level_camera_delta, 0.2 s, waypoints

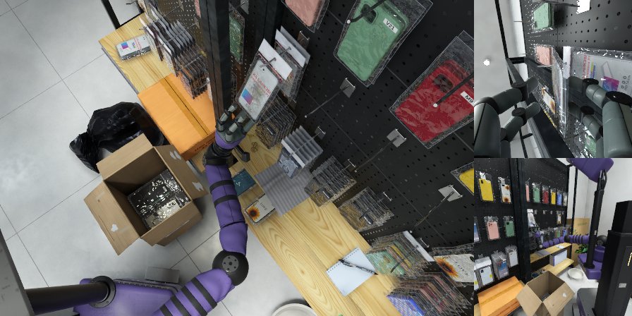R 23 862 399, 36 -89 28, 70 45 55, 34, tips 18 -25 147, 18 25 147, -18 25 147, -18 -25 146. Camera 1801, 0 95 30, 100 0 0

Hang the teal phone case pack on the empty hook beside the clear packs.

R486534489500500500501t500499500i500501500m500500500r500500500
